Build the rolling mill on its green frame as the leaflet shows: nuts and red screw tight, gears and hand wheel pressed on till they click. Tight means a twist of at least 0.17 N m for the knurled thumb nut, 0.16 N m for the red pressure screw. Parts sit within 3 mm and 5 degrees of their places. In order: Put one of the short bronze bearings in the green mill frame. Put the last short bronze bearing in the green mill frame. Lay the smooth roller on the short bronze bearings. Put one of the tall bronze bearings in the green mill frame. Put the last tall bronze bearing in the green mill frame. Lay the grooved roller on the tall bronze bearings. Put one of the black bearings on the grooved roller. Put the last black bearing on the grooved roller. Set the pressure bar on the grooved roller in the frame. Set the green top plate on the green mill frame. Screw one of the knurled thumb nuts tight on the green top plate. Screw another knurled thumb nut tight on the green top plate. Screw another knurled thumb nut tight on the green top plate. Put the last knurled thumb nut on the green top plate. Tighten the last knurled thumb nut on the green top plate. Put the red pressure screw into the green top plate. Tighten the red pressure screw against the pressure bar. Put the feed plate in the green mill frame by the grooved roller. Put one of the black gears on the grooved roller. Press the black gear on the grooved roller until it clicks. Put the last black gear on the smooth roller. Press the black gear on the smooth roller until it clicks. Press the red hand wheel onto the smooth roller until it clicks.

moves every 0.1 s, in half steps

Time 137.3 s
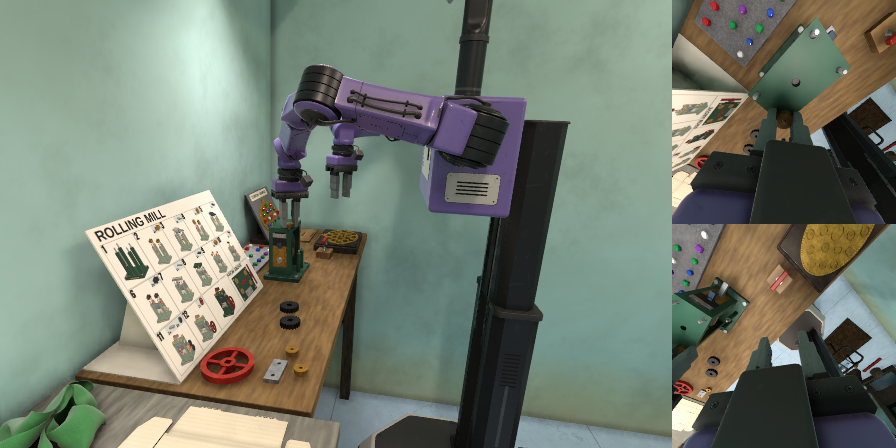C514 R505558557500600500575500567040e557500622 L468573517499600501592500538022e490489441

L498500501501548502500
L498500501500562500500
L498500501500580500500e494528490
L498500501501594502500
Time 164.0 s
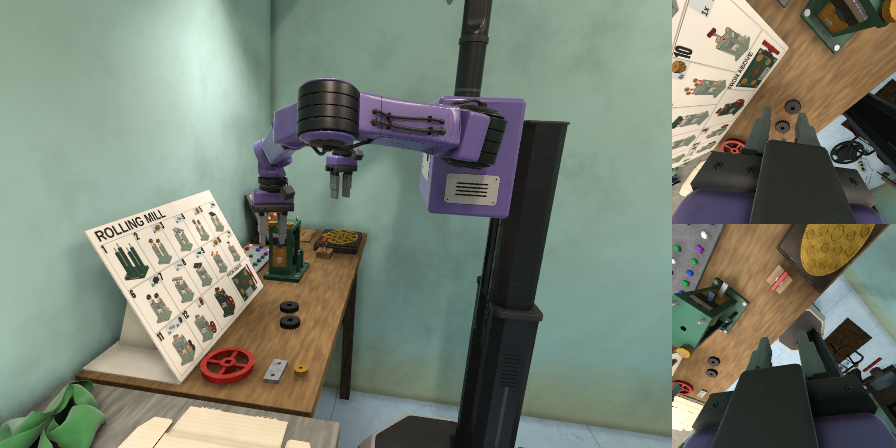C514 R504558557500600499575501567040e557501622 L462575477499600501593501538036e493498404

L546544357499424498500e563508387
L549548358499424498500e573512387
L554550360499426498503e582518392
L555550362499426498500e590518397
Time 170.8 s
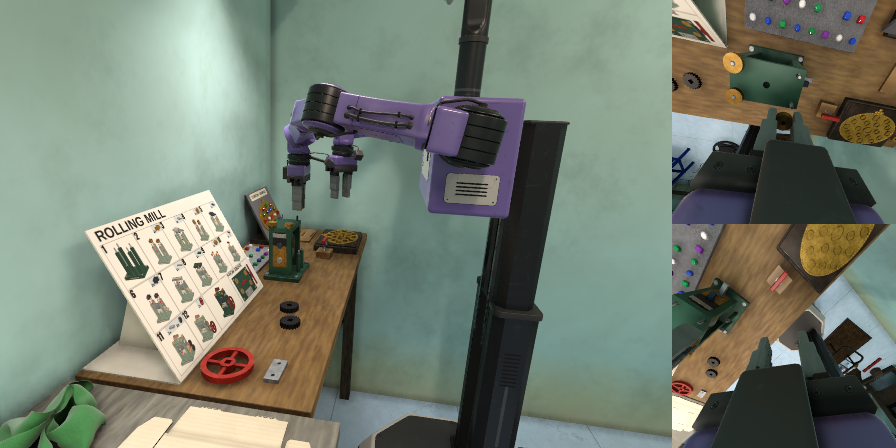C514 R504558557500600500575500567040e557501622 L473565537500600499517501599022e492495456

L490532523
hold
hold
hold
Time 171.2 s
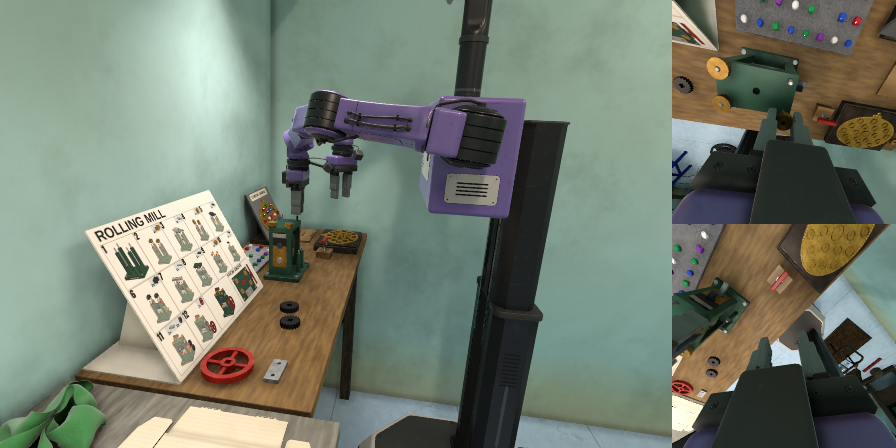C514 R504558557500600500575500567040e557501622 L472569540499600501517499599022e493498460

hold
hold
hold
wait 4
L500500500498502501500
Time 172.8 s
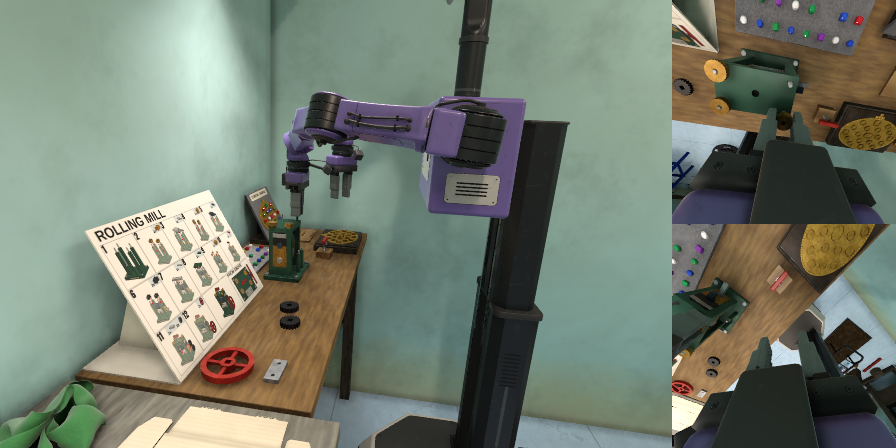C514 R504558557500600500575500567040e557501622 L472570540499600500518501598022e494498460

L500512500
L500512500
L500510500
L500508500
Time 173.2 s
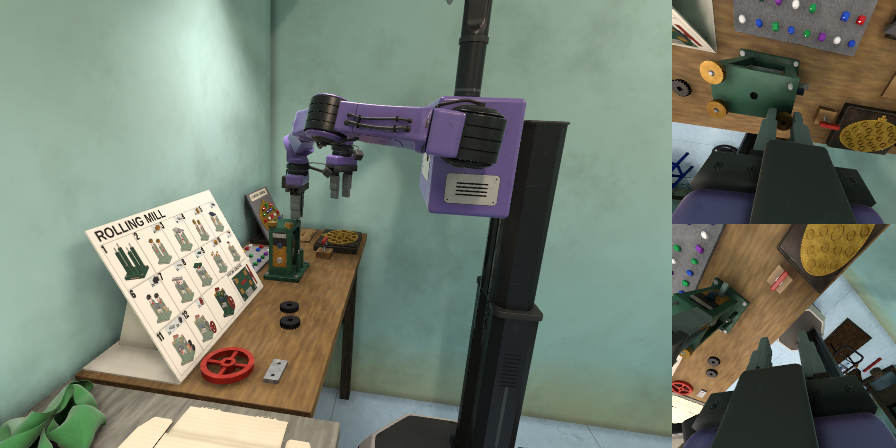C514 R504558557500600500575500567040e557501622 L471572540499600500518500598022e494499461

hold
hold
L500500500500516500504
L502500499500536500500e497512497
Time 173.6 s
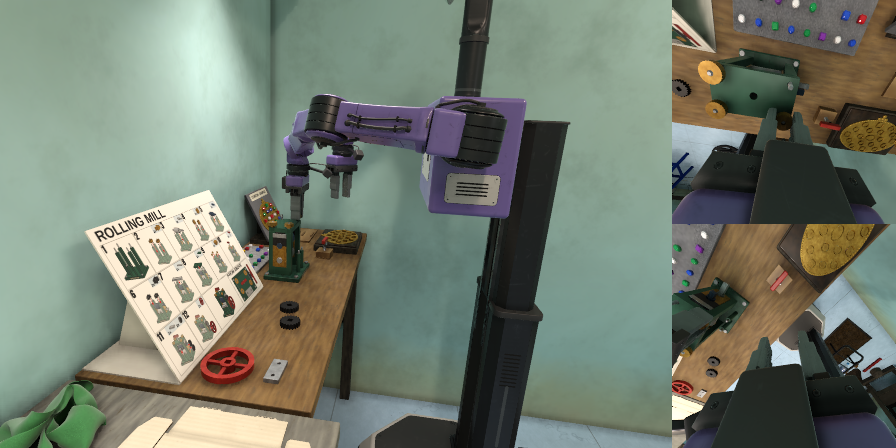C514 R505558557500600500575501567040e557501622 L472573540499600500519500598022e494499461

L502500499500568500500
L502500499498596501500e496526495
L502500499498612501500
L503500501498610501510
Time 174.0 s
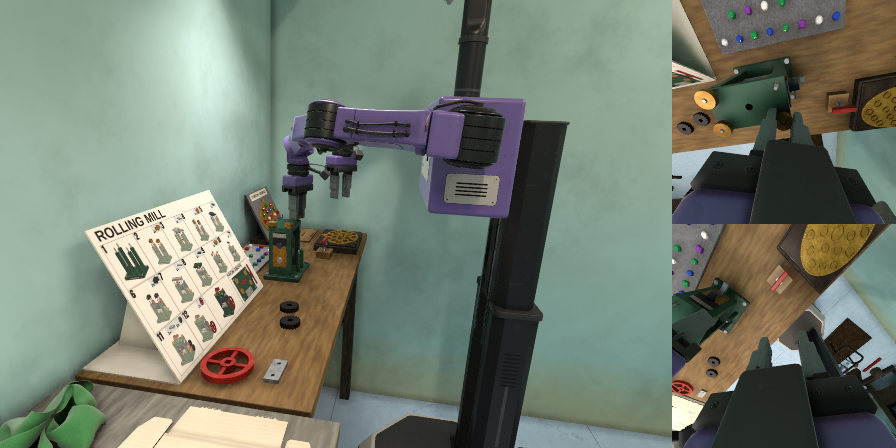C514 R504558557500600500575500567040e557501622 L472573540499600500559501581022e493503460

L508502503497580499504
L509502512
L488502529500520500500e516518535
L469502542e526520554
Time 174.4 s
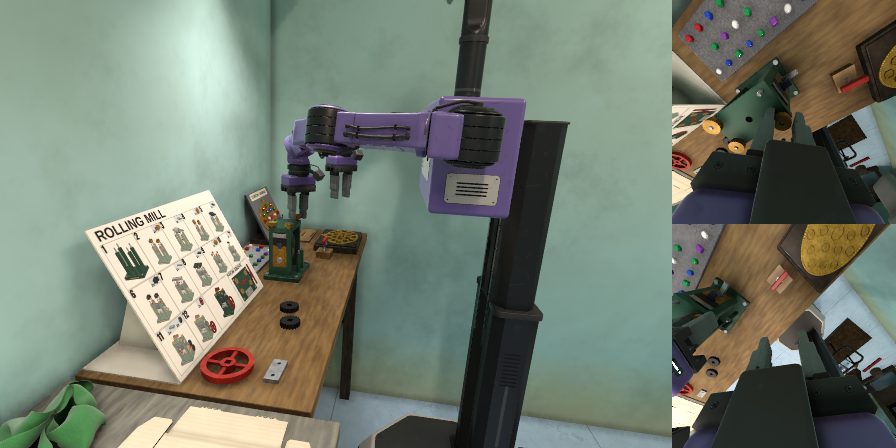C514 R504558556500600500575500567040e557500622 L472573541499600499583501556027e494505461

L477500513e507514517
L500500472e483498468
L531498436500498500500e465486423
L546498432
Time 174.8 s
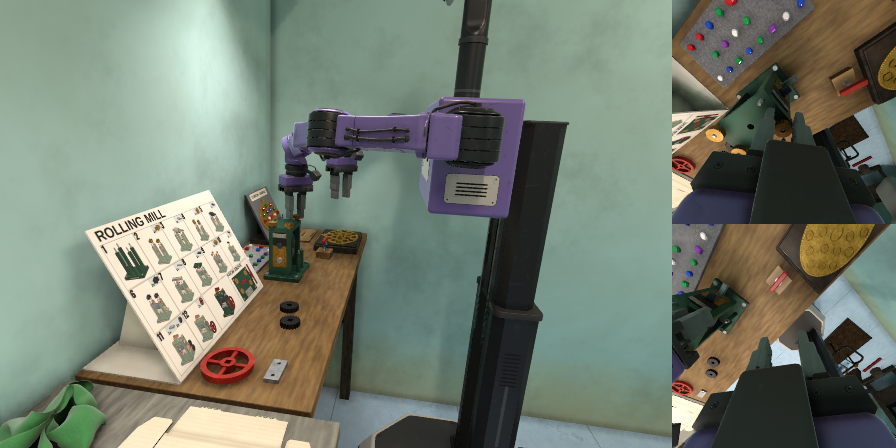C514 R505559557500600499575501566040e557501622 L471573541499600500584501555027e493505460

L534500471
L506500521
L473500562
L452500569
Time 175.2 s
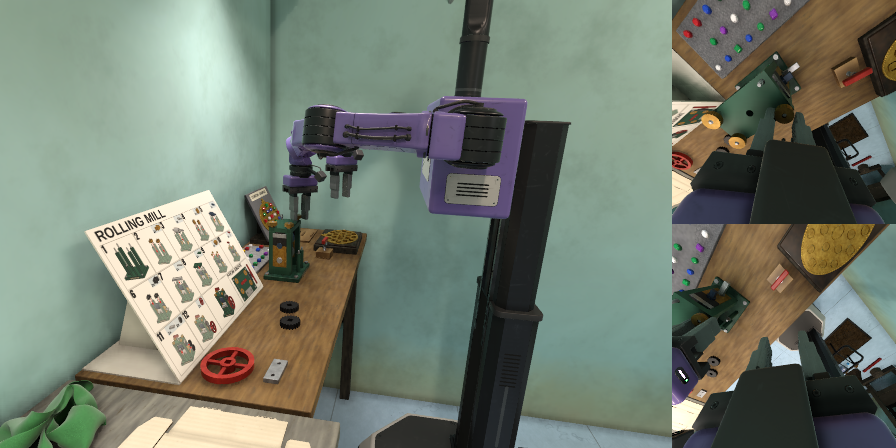C514 R505558556500600500575500567040e557501622 L473573539499600499583501555027e493504459

L468500528e515516533
L497500475
L531500436
L547498429
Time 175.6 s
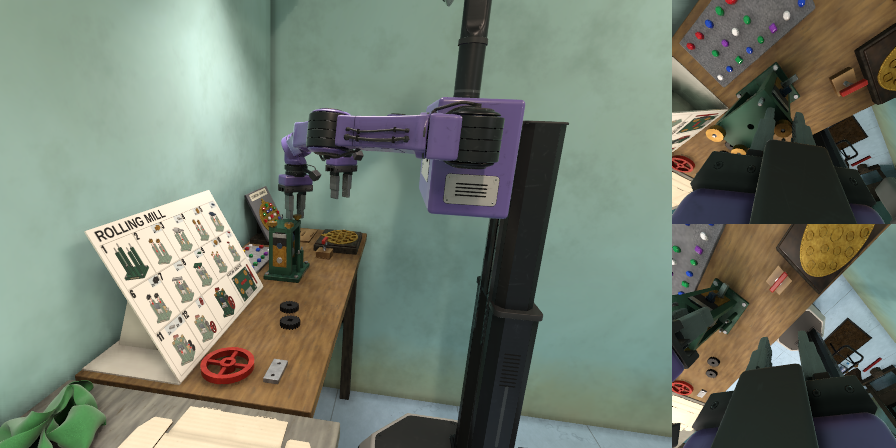C514 R505559557500600499575501566040e557501622 L471573541499600499583501555027e493506460

L531498470
L504500522e509504527
L471500563e532522574
L454500568
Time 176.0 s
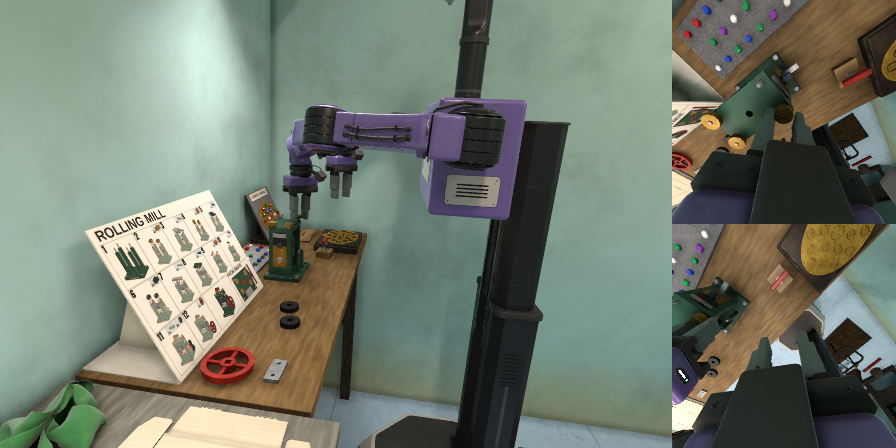C514 R504558556500600500575500567040e557501622 L473573539499600499583502555027e493505459

L470500527
L497500475
L531500436
L547500429e466484415
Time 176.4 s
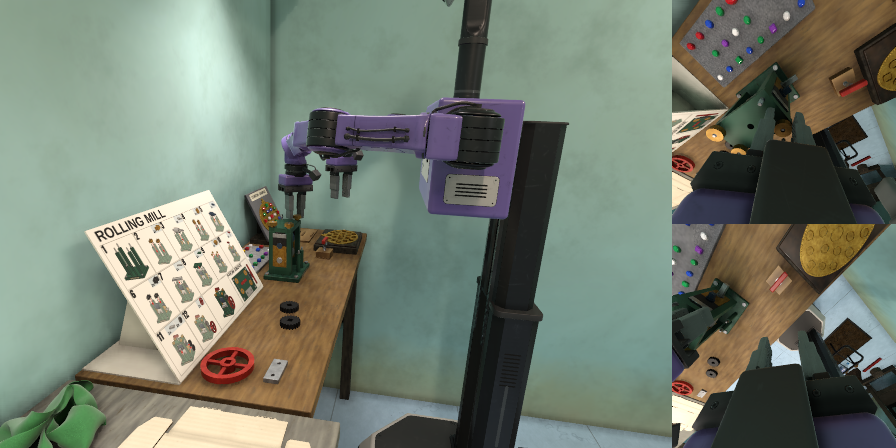C514 R505558557500600499575501567040e557501622 L471573541499600500583501555027e493505460

L533500470
L504500522
L471500561
L452500569
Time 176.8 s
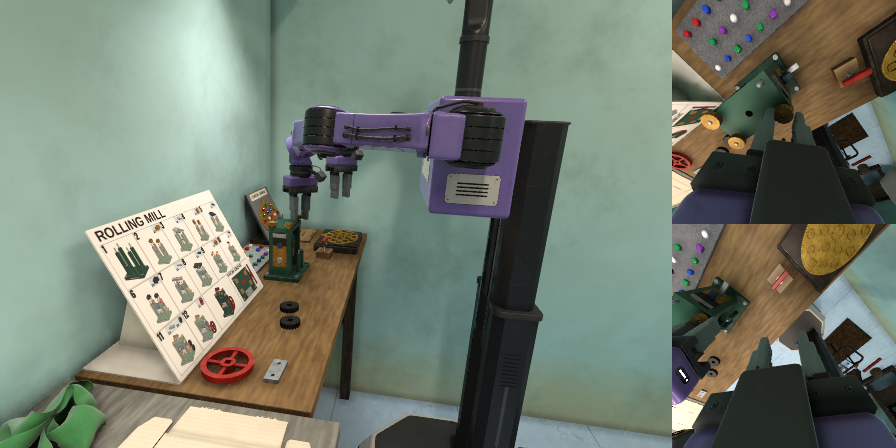C514 R504558556500600500575500567040e557500622 L473573539499600499583501556027e493505459

L470500527e515514533
L497500475
L529498437
L548498431
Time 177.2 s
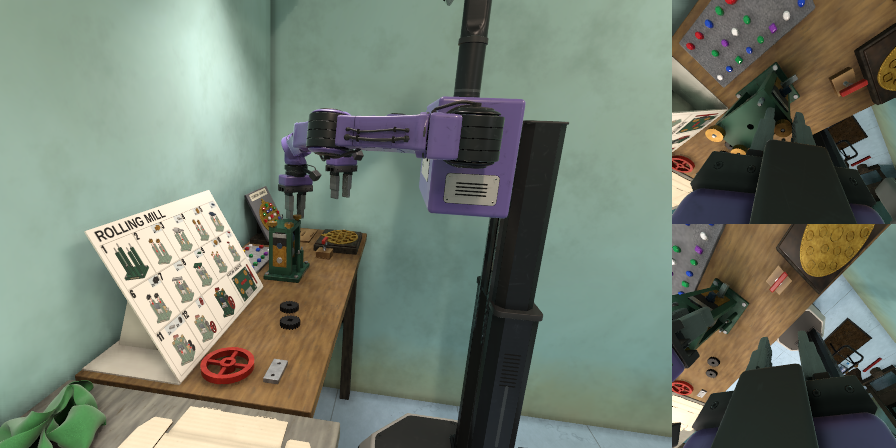C514 R505559557500600499575501567040e557501622 L470573542499600499583501555027e493506460

L534498471
L506498521e509504527
L471500561e531522572
L454502568
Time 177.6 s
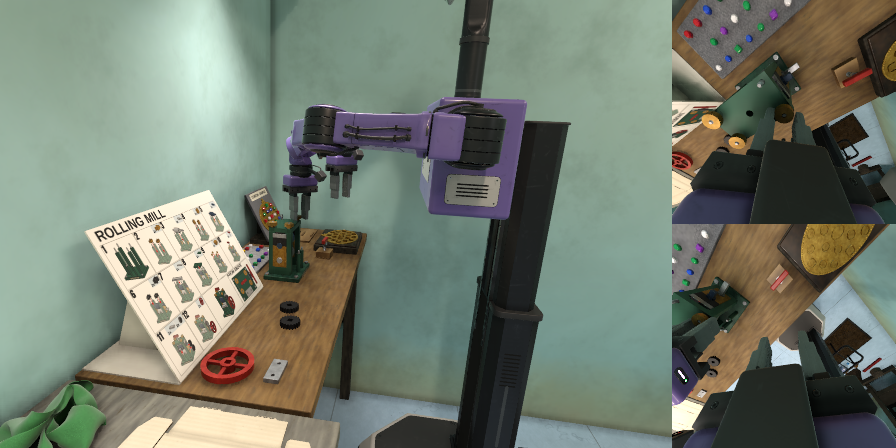C514 R505558556500600500575500567040e557501622 L473573538498600500583501555027e493505459

L470502527
L499500475
L529498437
L547498429e467480416
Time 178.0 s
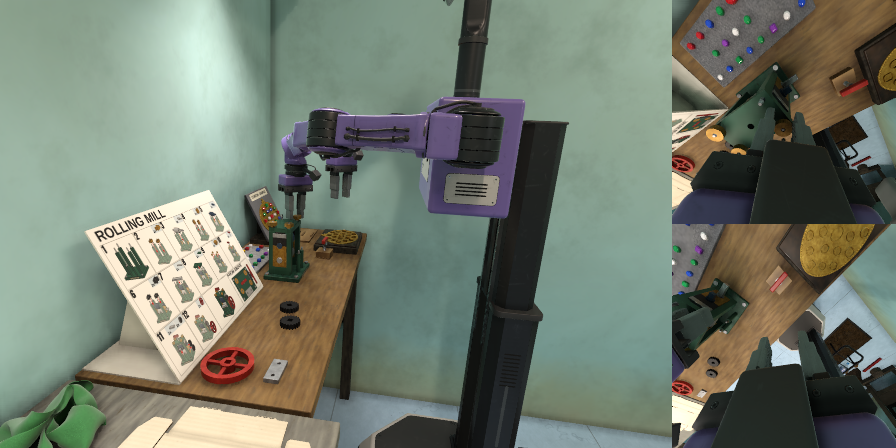C514 R505559557500600499575501567040e557501622 L471573541499600500583501555027e493505460

L531500470e486494465
L504500522e510510526
L471500563
L454500568
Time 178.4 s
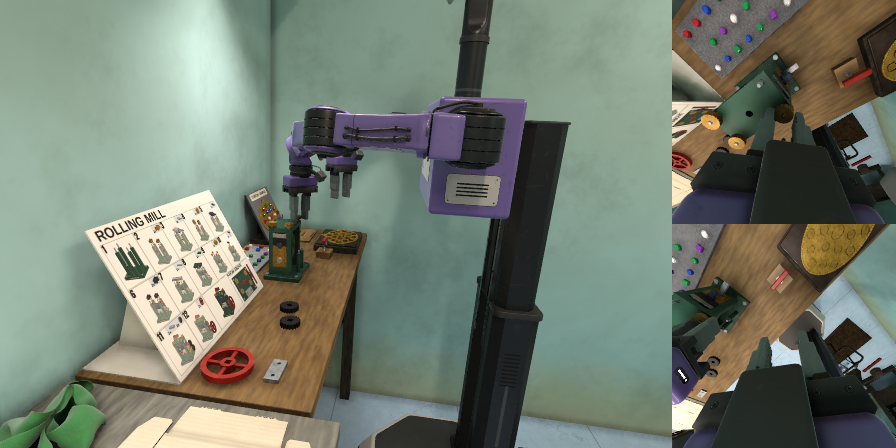C514 R504558556500600500575500567040e557501622 L473573539499600499583501555027e493505459

L470500527
L496500474
L528498435e464484422
L547498429e467484416
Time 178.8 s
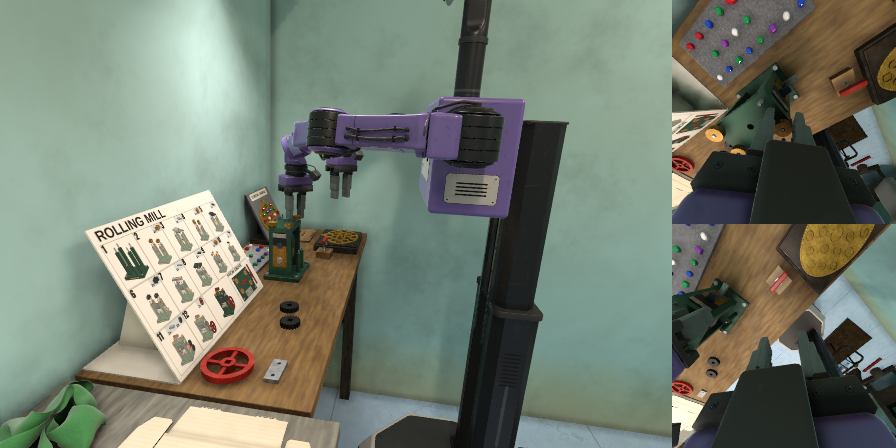C514 R505559557500600499575501567040e557501622 L471573541499600500583501555027e493505460

L533498470
L504498522
L471500563
L454502568
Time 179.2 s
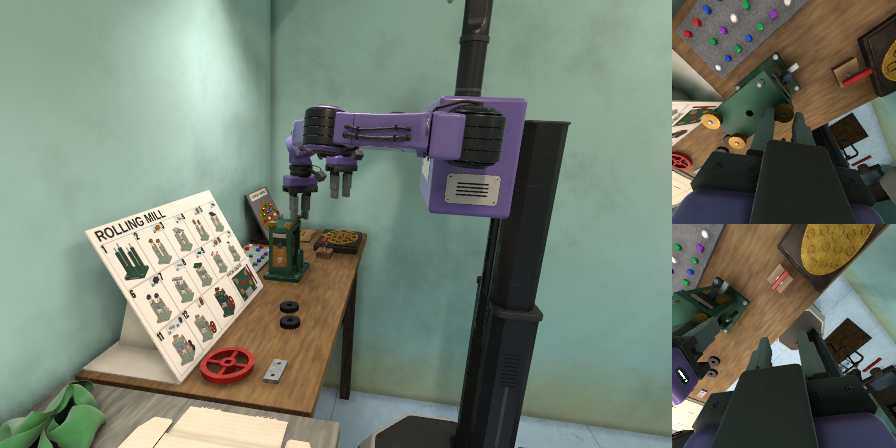C514 R504558556500600500575500567040e557500622 L473573539499600499583501556027e493505459

L470502527e515516533
L499500475
L529498437
L546496432
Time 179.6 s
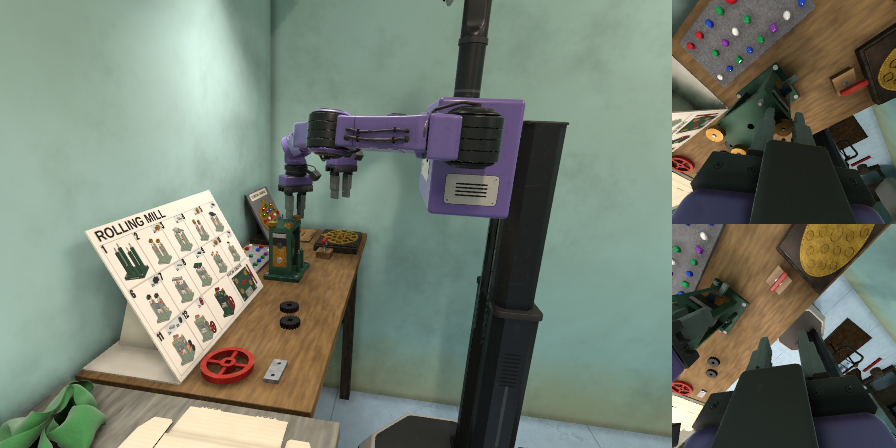C514 R505559557500600499575501566040e557501622 L471573541499600499583501555027e493506460

L531498470
L504500522e509504527
L472502561e531520572
L454502568e539528586
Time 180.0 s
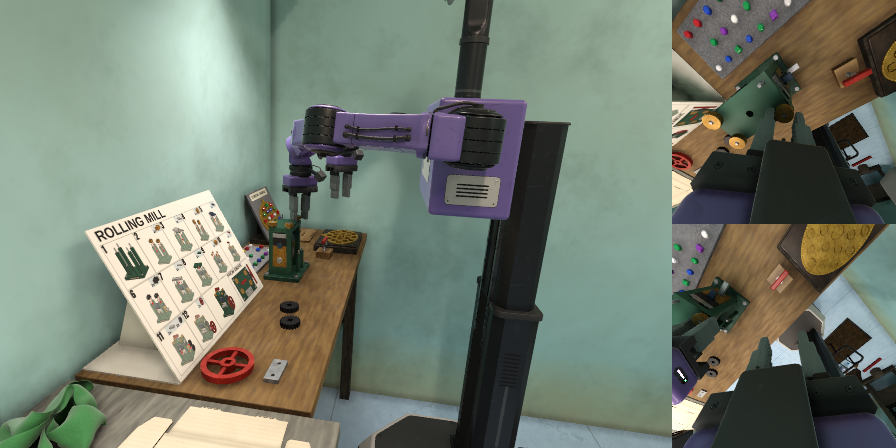C514 R505558556500600500575500567040e557501622 L473573538499600500583501555027e493505459

L470500527
L499500475
L531498436
L547498429
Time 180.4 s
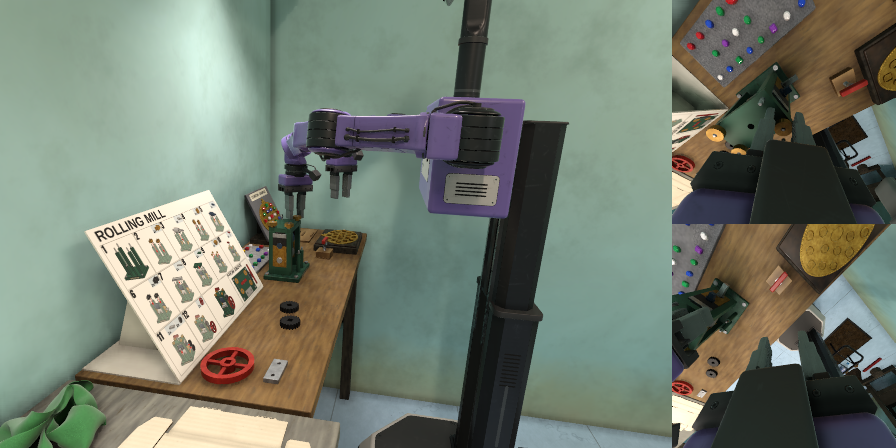C514 R505559557500600499575501567040e557501622 L471573541499600500583501555027e493505460

L528500467
L501500514e506506519
L488500535
hold
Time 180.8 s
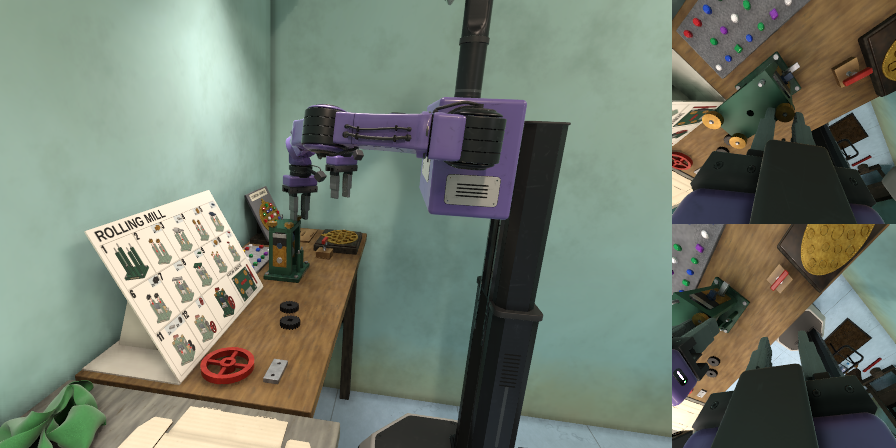C514 R505558556500600500575500567040e557501622 L473573537499600500583501555026e492505458

L497500514
hold
L503500501
hold
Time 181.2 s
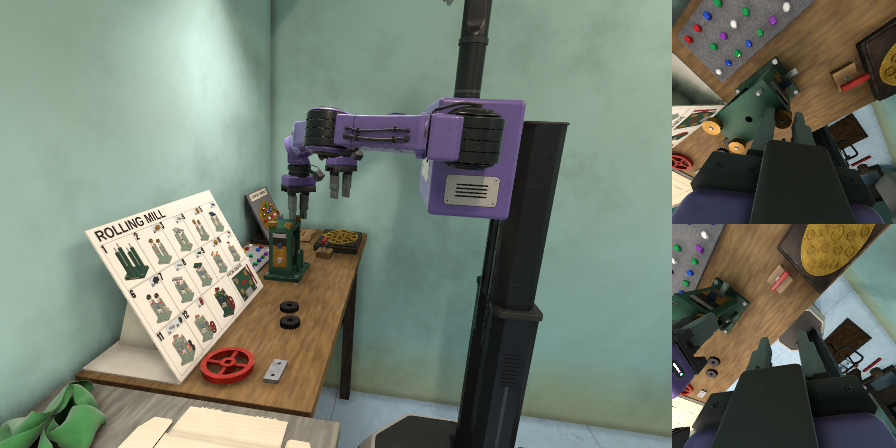C514 R504558557500600500575500567040e557501622 L472573540499600499583501555027e493505460

hold
L506500504
L504500511
L485500527
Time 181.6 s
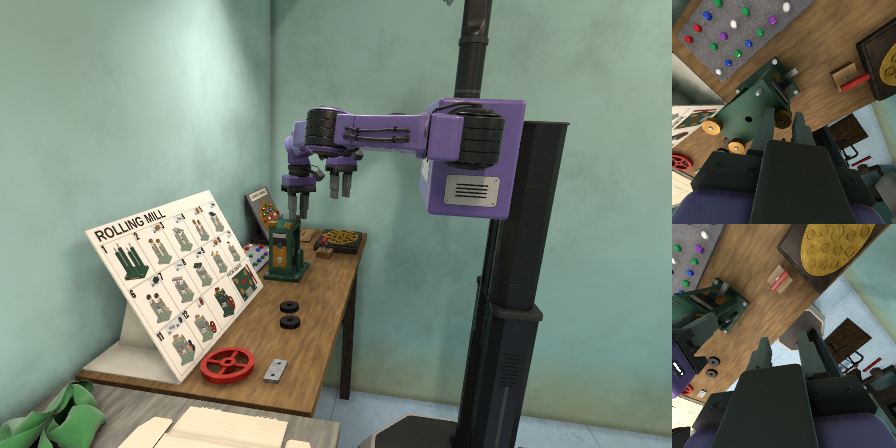C514 R504558557500600500575500567040e557501622 L472573540499600499583502556027e493505460

L469500540
L475500514
L500500474e484496465
L529500437e464486420
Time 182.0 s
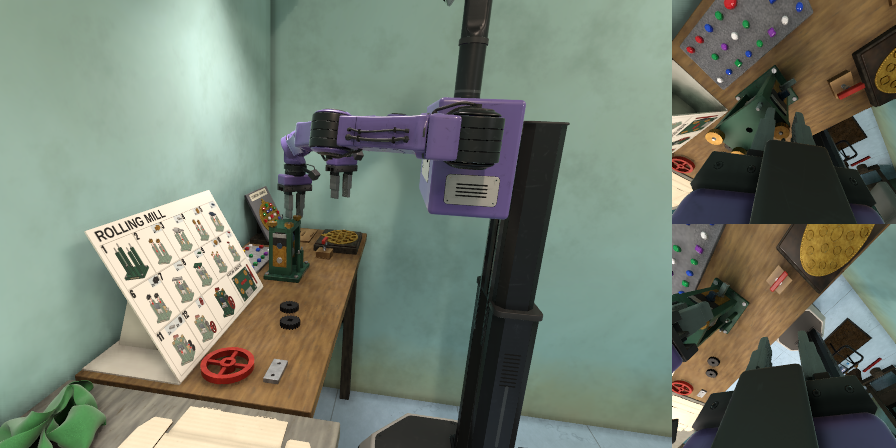C514 R505559557500600499575501567040e557501622 L469573543499600499583501555026e495506464

L547498429e467484416
L534498471e487492467
L504498522e512502523
L471500561e531514572
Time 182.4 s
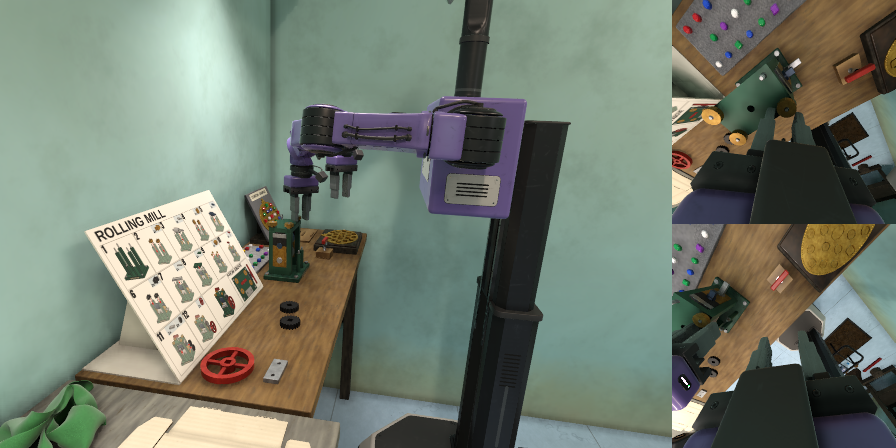C514 R504558556500600500575500567040e557501622 L474573537499600500583501555026e492504456

L452502569e540518583
L468500528e516512535
L497500475e487498468
L531498436e464484422
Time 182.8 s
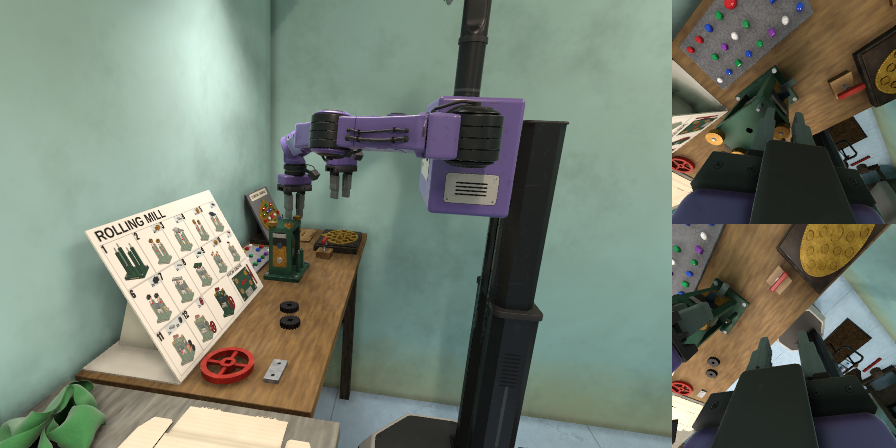C514 R504559557500600499575501567040e557500622 L469573544499600499583501555026e495506464

L547498429e467482416
L528498467
L501500513
L485500534
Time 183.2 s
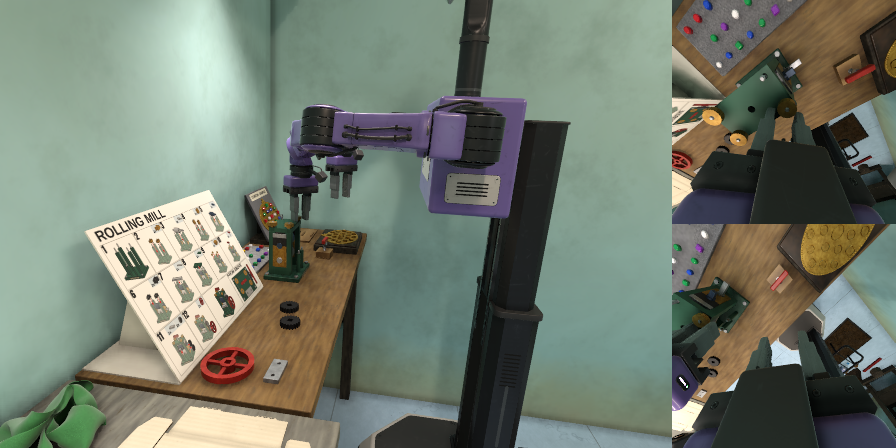C514 R505558556500600500575500567040e557500622 L474573536499600500583501555026e491504456

L485502527500502500486
L491500510500516500500
L497500503502534499500
L497500503500566500500e501520502
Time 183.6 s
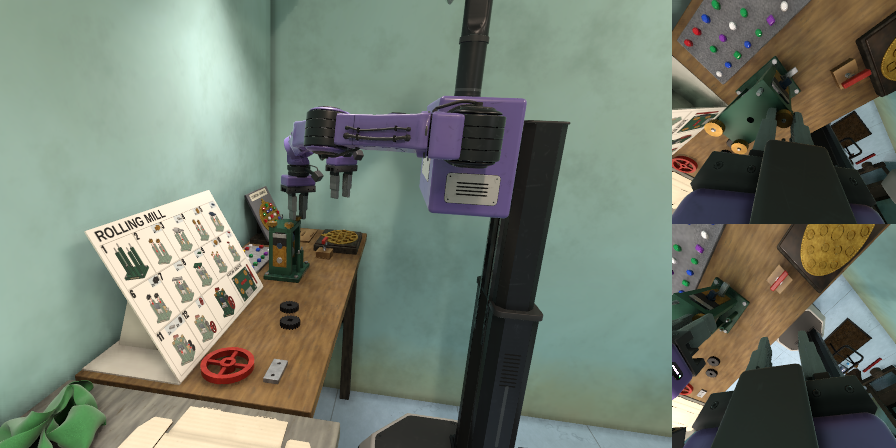C514 R505558556500600500575500567040e557500622 L472573539499600500587501550023e493505459

L499500503500594500500
L500500500498614501500
L500500500498620501500e501526497
L500500500498602501500
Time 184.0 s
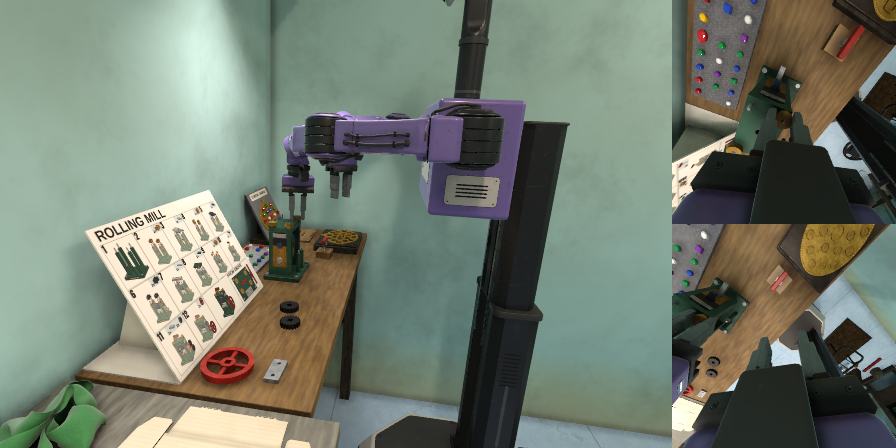C514 R504558557500600500575500567040e557501622 L472573540499600500600501499022e493508459

L500500500500478500500
hold
hold
hold
